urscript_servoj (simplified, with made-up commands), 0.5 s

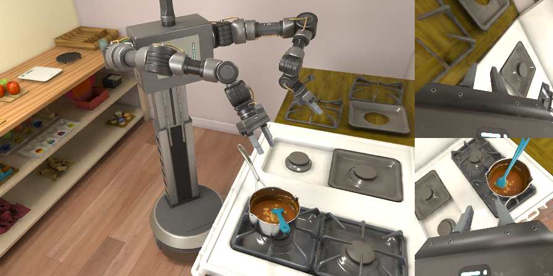R joints 106 -12 -115 54 -51 -2 -36, 738 86 1262, 61 20 -77, 31 -95 0, 50. L joints 103 61 -126 121 -80 -50 55, 490 530 1135, 49 51 -71, 87 -28 40, 30. Torso joints 940. Base. Camera 1503 -438 1988, -75 30 -60, 41 91 -5
right: servoj([1.8575, -0.2042, -2.0051, 0.9459, -0.8858, -0.0402, -0.6228])
right: rq_move(140)
left: servoj([1.8061, 1.0692, -2.1973, 2.1198, -1.3949, -0.8709, 0.9577])
left: rq_move(185)
set_torso([0.940])
set_base([0.000, 0.000, 0.0000])

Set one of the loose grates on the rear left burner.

right: servoj([1.8583, -0.2030, -2.0044, 0.9498, -0.8865, -0.0425, -0.6210])
left: servoj([1.7884, 1.4090, -2.2224, 2.3459, -1.3462, -1.1094, 0.4193])
set_base([0.000, 0.000, 0.0003])
